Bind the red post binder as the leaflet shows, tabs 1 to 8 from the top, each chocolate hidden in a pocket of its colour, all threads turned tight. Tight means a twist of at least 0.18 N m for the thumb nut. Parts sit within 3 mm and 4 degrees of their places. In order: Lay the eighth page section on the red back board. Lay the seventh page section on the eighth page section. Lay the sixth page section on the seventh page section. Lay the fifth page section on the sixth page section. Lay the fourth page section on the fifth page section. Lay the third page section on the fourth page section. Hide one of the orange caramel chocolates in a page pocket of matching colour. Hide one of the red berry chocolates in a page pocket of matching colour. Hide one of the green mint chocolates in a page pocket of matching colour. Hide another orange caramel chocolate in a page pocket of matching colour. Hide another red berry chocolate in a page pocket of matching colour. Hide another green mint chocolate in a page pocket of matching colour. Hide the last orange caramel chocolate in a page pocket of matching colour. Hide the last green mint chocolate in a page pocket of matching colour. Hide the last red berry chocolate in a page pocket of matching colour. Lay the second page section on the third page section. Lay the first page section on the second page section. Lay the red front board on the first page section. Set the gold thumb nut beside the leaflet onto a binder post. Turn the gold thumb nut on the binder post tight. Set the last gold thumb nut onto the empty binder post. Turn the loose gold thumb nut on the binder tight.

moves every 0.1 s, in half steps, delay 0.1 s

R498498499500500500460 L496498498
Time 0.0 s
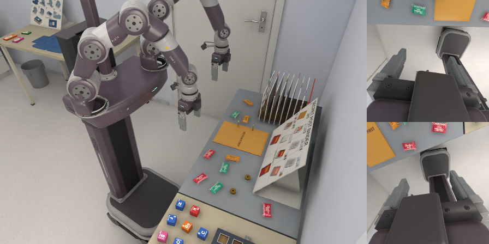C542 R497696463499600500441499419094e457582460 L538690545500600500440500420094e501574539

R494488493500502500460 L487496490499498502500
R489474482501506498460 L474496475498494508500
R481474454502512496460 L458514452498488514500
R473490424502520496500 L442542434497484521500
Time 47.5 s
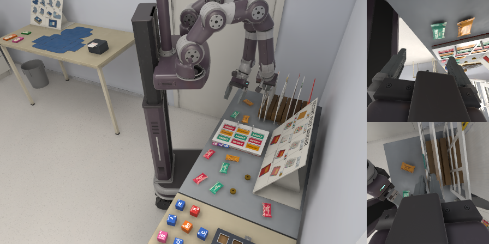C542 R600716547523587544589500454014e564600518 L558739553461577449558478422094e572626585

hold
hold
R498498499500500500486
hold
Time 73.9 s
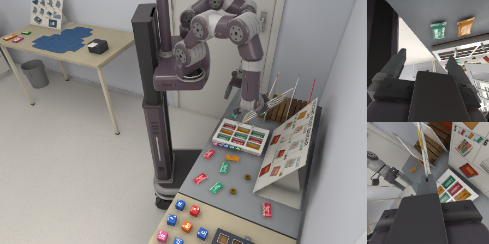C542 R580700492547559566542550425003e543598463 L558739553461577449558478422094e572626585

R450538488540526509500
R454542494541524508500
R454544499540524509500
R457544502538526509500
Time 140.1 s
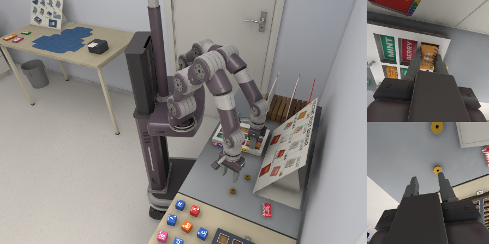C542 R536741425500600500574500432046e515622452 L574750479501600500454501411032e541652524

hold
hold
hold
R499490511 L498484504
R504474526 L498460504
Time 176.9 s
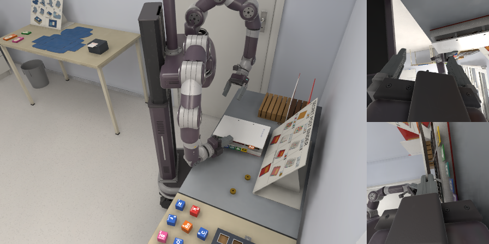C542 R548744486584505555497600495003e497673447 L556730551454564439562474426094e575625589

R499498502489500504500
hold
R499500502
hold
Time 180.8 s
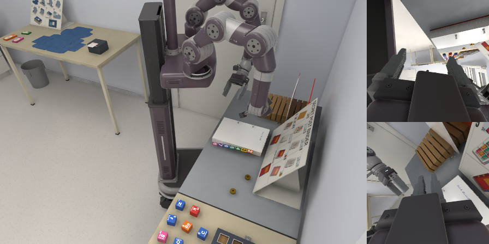C542 R588710505539556573552552432016e559609467 L556731551454564439562474426094e575625589

R581470539461466484500
R581470539460466486500
R580470537462468487500
R578472536463468485500
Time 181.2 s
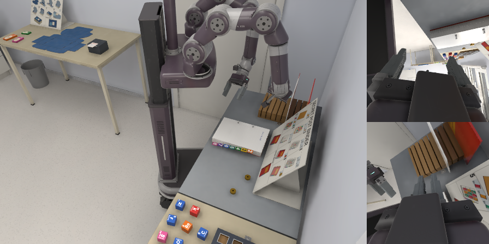C542 R608704514527575561576522439016e567598486 L556731551454564439562474426094e575625589

R578478540465470486500
R567490542470476488500
R547506537481486493500
R526512525491494496500
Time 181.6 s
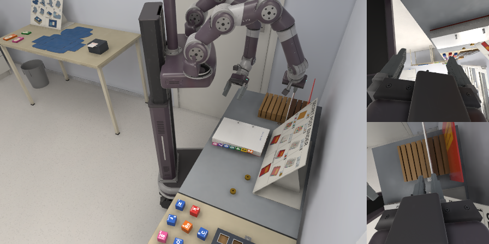C542 R624701522523586546588502453016e571594500 L556731551454564439562474426094e575625589

R508506510
hold
R496498500500500500500
hold
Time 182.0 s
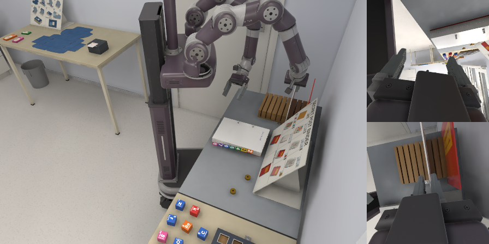C542 R626703525523586545589500454016e573596503 L556731551454564439562474426094e575625589

hold
R504512511500500500497
R511524523
R514532531
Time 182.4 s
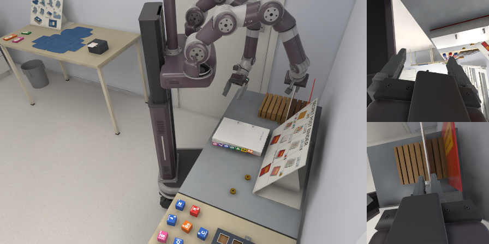C542 R627705526523587545589500455016e574597504 L556731551454564439562474426094e575625589

R514534531
R513532530
R511530529
R509524524
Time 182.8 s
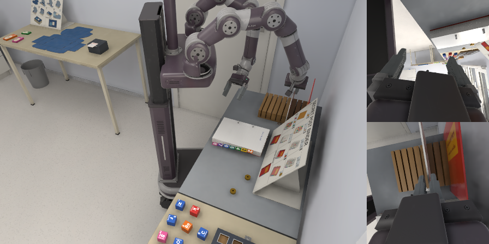C542 R631712533523587544589500455013e578604508 L556731551454564439562474426094e575625589

R507518519
R504508511
hold
hold
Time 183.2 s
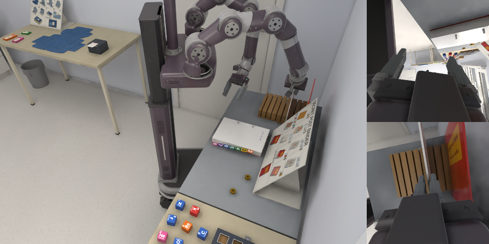C542 R632716536523587544589500455013e580608510 L556731551454564439562474426094e575625589

hold
R497498501500500500487
hold
hold
hold
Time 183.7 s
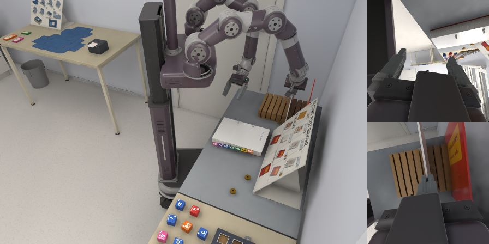C542 R632716536523587544589500455003e580608510 L556731551454564439562474426094e575625589

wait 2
R498474499
R496446498
R487420494506502501500
R475412486512508503500
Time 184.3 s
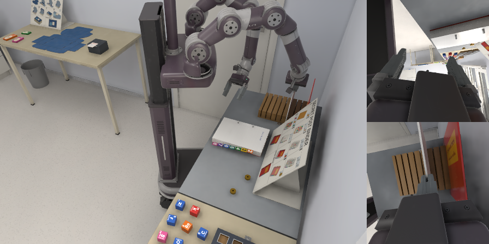C542 R632708536523587545589500454003e579604510 L556731551454564439562474426094e575625589

R454444475523518508500
R436484462532524512500
R429512454537528515500
R429522454535528514500
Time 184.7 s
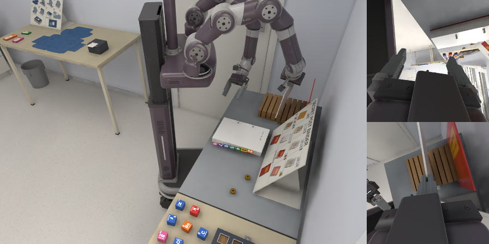C542 R623699531525580555582512445003e572594503 L556730551454564439562474426094e575625589

R427526458535530514500
R428524460535530514500
R430524461536528512500
R430526461536528512500
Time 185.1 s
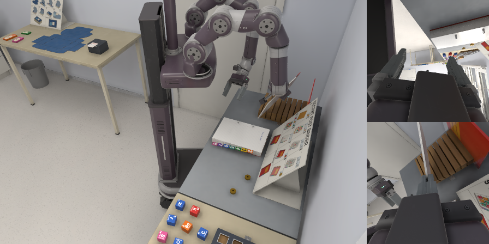C542 R606705520533563570564540434003e570601488 L556731551454564439562474426094e575625589

R429526463536530512500
R430526466536530512500
R430528466536528512500
R431528464536528512500
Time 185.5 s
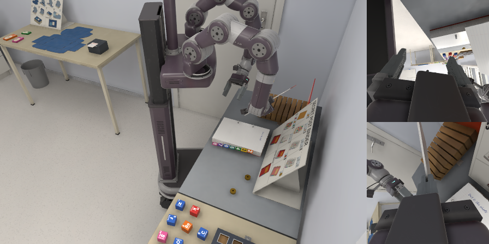C542 R591711512546545577544564437003e564614470 L556731551454564439562474426094e575625589

R431530464536528512500
R431534464536528512500
R431534464536526512500
R429534463536528512500
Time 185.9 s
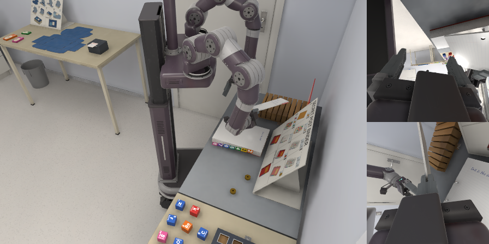C542 R576718503559527576525583451003e549632452 L556731551454564439562474426094e575625589

R429534463536528512500
R429534463535528514500
R430536461535528514500
R431542459536526512500
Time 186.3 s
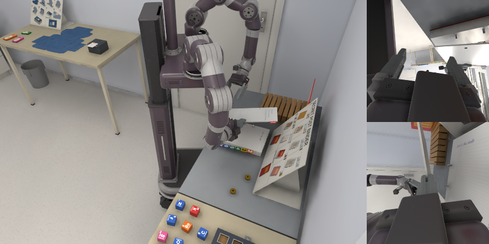C542 R561726494574513566508596473003e523649441 L556730551454564439562474426094e575625589

R438550463530522512500
R452554471522518510500
R471552482515512507500
R486544492507506503500
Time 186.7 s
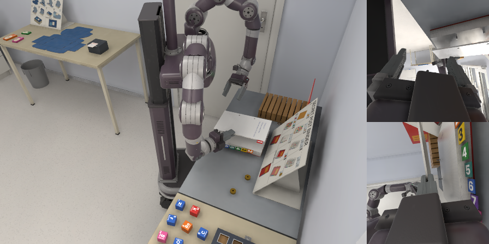C542 R549736487583505555498600494003e499664443 L556730551454564439562474426094e575625589

R495524497
hold
R499500502
hold
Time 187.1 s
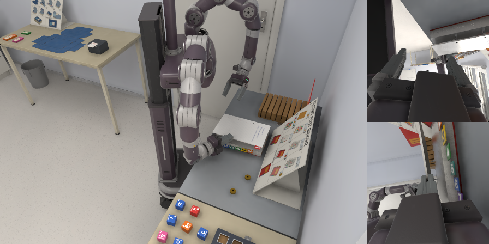C542 R548741486584505554497600495003e496670446 L556731551454564439562474426094e575625589

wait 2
R502502501
R503504499501498498500
R502506501
R501506503
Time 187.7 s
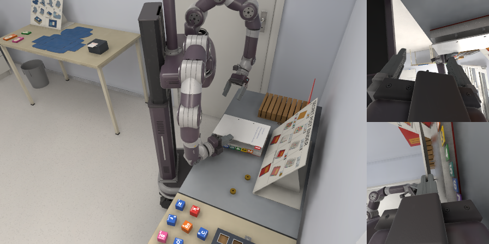C542 R548742486584505555497600495003e497671446 L556731551454564439562474426094e575625589

R499506502
R497506501
R499502502497500503500
R499496502491500505500
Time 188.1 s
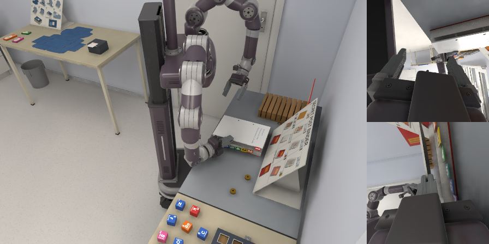C542 R548744486583505555497600495003e498673447 L556731551454564439562474426094e575625589

R499494502489500504500
R499494502492500503500
R499496502491500505500
R499498502489500504500
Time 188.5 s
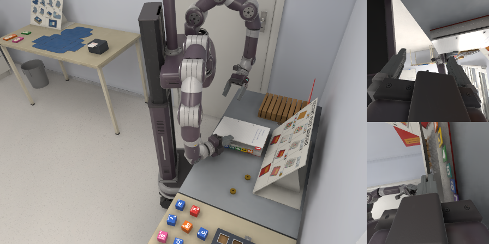C542 R548743486583511554494599489003e498669445 L556731551454564439562474426094e575625589

hold
R498500499
hold
hold
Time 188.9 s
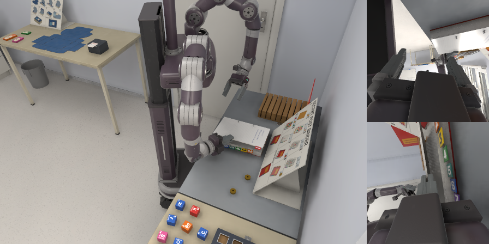C542 R548743487583514554492599486003e498667444 L556731551454564439562474426094e575625589

R498496499497500501513
R498494499
hold
R496496500
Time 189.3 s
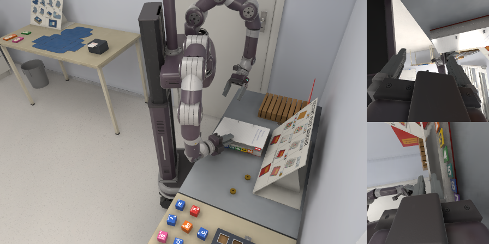C542 R548743486583515554492599485016e498666444 L556731551454564439562474426094e575625589

R476494489
R458486476
R448458469
R455430473498498499500
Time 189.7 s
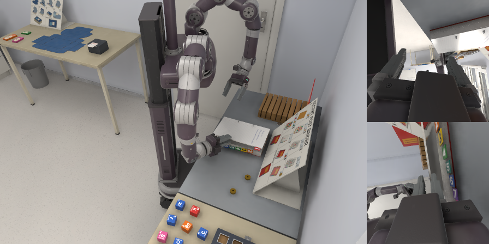C542 R544741483583515553492598485016e493664444 L556731551454564439562474426094e575625589

R503420497486488496500
R556424528476478491500
R587440545468470488500
R599458548465466486500
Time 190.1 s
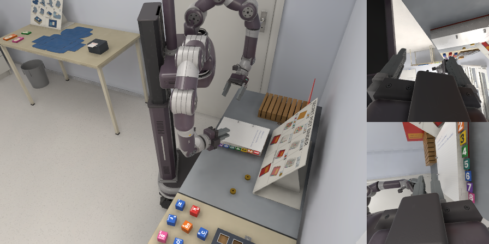C542 R544726482579519558496597474016e496647439 L555730551454564439562474426094e575625589

R600466550463466485500
R598468550463466485500
R598468550461466484500
R600468550461466484500
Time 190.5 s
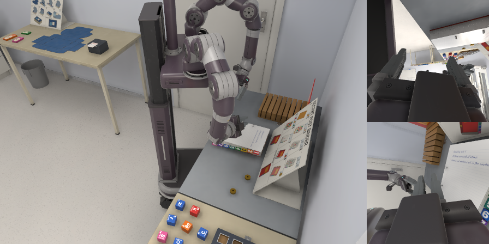C542 R566718492564530570515585450016e531633442 L556731551454564439562474426094e575625589

R598468550462468487500
R599468548463468485500
R601468549461466484500
R602470547461466484500
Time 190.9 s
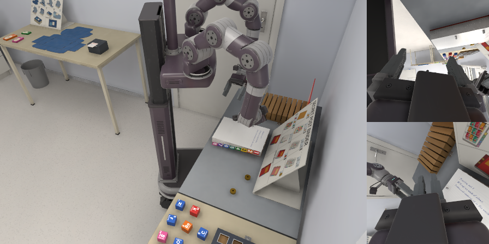C542 R588712502549547574537565434016e557617461 L556731551454564439562474426094e575625589

R602470547462466487500
R602470547462466487500
R603472545461466484500
R605472544461466484500
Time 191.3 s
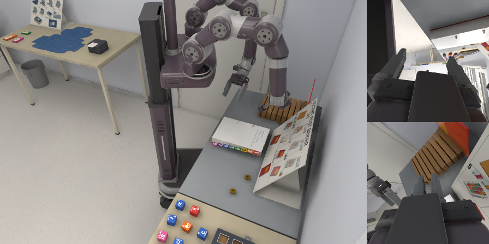C542 R610707511535564569561540432016e569605481 L556731551454564439562474426094e575625589

R606474542462466487500
R607474540462466487500
R604480541465470486500
R597490542468472488500
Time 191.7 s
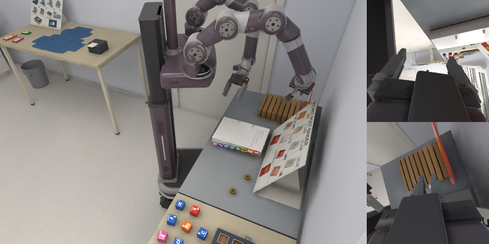C542 R634702519525579556581515443016e577602496 L556731551454564439562474426094e575625589

R572504540476480489500
R544512533487490494500
R519510520
R503502508499500497500
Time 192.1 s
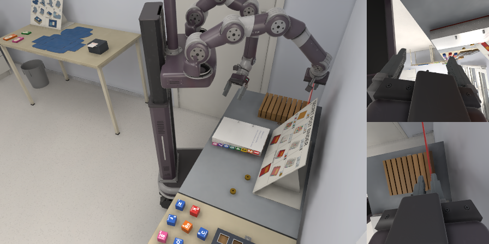C542 R650703527522586545589501455016e583609505 L556731551454564439562474426094e575625589

hold
hold
R504512511500500500497
R511526523
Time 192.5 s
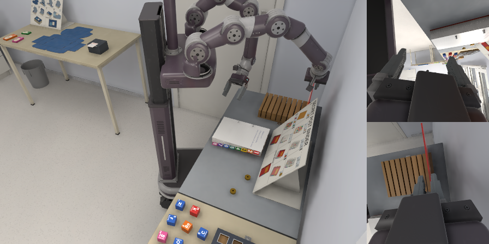C542 R651703528523586545589500455016e583610506 L556731551454564439562474426094e575625589

R513532528
R513534530
R512532532
R511530529
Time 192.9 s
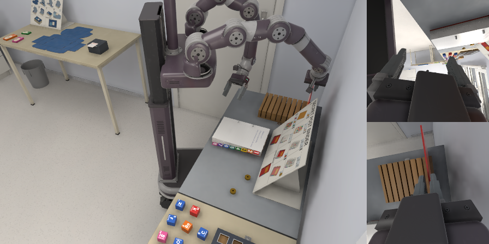C542 R654710534522587545589500455013e585618509 L556731551454564439562474426094e575625589

R509524524
R508516517
R502510510
hold
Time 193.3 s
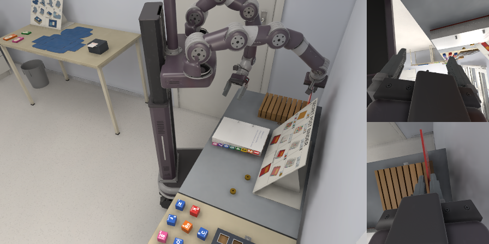C542 R657716539522587545589500455013e587626512 L556731551454564439562474426094e575625589

hold
hold
hold
R497498501500500500487
hold
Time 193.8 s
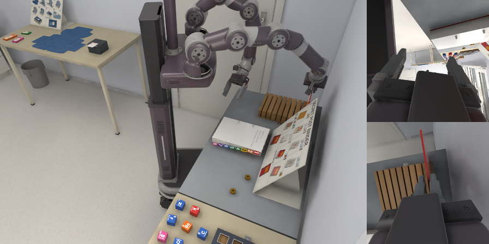C542 R657716539523587545589500455013e587626512 L556731551454564439562474426094e575625589

hold
hold
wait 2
R498472499
R496444500
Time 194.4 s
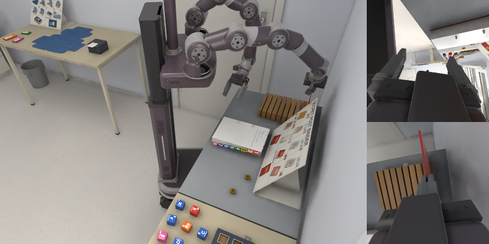C542 R657716539523587545589500455003e587626512 L556731551454564439562474426094e575625589

R486418496504504502500
R474410490509508504500
R448434478522516510500
R425468468531526514500
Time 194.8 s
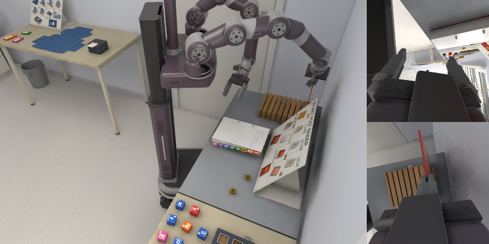C542 R654701538523585547588502452003e584612511 L556731551454564439562474426094e575625589

R417494460535528516500
R416508457536528517500
R418516458537530515500
R421520457535530514500
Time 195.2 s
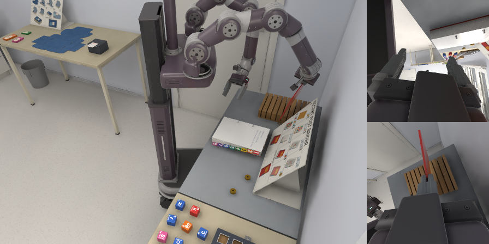C542 R637698530527574562574525438003e578602500 L556731551454564439562474426094e575625589

R420524454535528514500
R421526453536528512500
R421530453538530513500
R423532452536530512500
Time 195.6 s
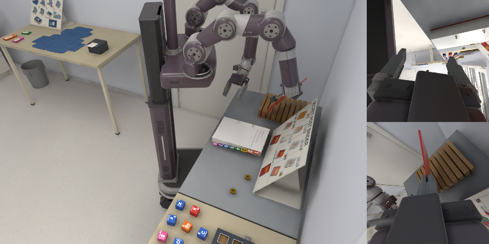C542 R622703522535560572558547434003e574606487 L556731551454564439562474426094e575625589

R425534452536528512500
R424536454537528510500
R424536454537530510500
R424536454536530512500
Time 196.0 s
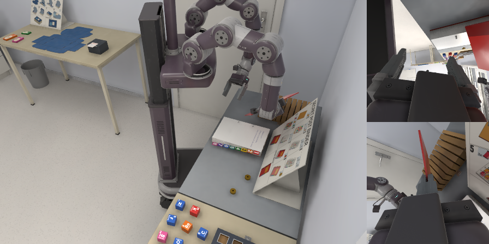C542 R603711510550539578536572441003e567620469 L556731551454564439562474426094e575625589

R422538453536528512500
R423538452534528511500
R422538449536528512500
R419538445538528513500
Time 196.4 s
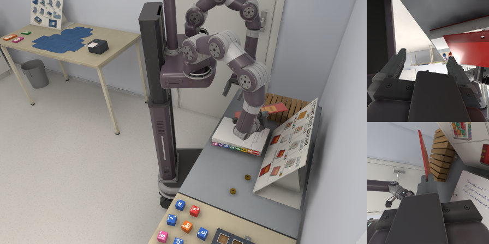C542 R587719499565522573518589458003e552638452 L556731551454564439562474426094e575625589

R415542441538528513500
R416546439534528511500
R429554450530524512500
R443558461524518511500
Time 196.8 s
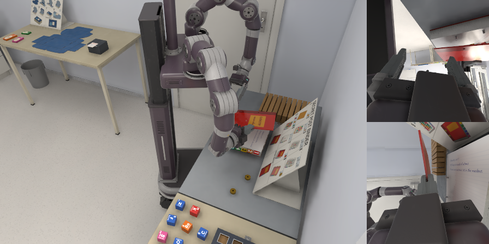C542 R569729486579508561503598483003e524656441 L556731551454564439562474426094e575625589

R465554475515510507500
R485544489505504503500
R497524497501502503500
hold
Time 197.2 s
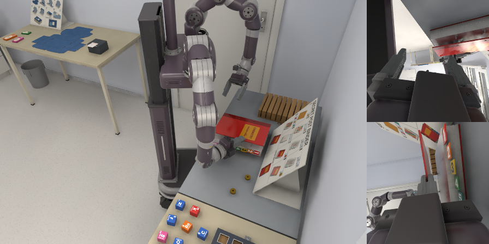C542 R560740480584504555498600495003e512669444 L556730551454564439562474426094e575625589

hold
R498502504
R499506506
hold
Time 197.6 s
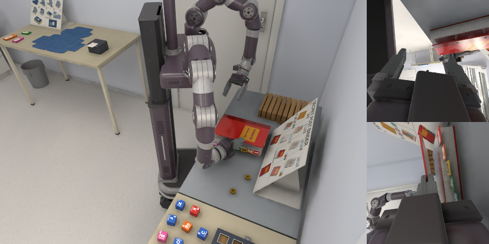C542 R560742480584505555497600495003e511670444 L556731551454564439562474426094e575625589

hold
hold
R497498501
R497498503
R497500503
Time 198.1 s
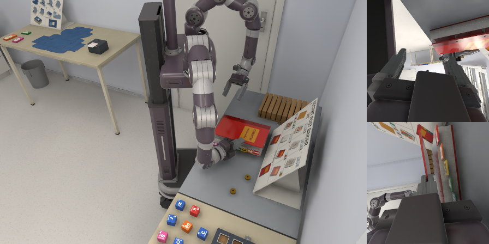C542 R560742480584505555497600495003e511671444 L556731551454564439562474426094e575625589

R499502502
R499506502
R499506502499498502500
R499496502490500507500
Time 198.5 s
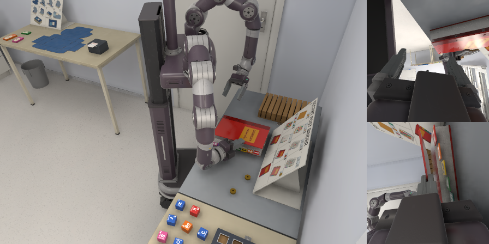C542 R560744480584505555497600495003e511672445 L556731551454564439562474426094e575625589

R500486504481500509500
R498488504482500510500
R497494501488500508500
R498500499492498503500
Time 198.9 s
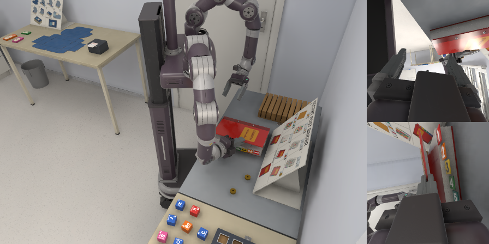C542 R561742481583515553491599485003e512665442 L556731551454564439562474426094e575625589

R498500499
hold
hold
R497498501495500502514
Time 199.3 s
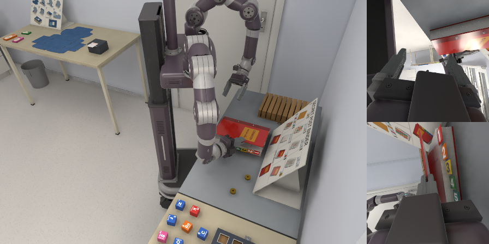C542 R561742481583517553491598484003e512664442 L556731551454564439562474426094e575625589

R498496499
hold
R496496500
R478494490
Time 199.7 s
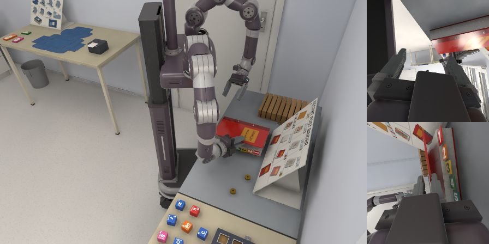C542 R561742480583518553490598482017e512663442 L556731551454564439562474426094e575625589

R462486478
R453462472
R454436475
R470410484
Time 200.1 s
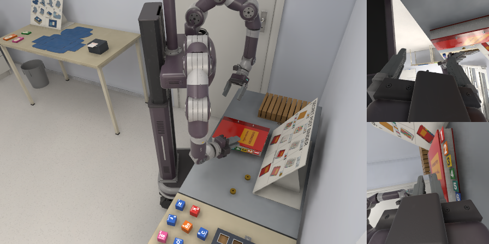C542 R552736475583519553490598481017e505658440 L556731551454564439562474426094e575625589

R487394494
R496392500
R496398500
R496418500
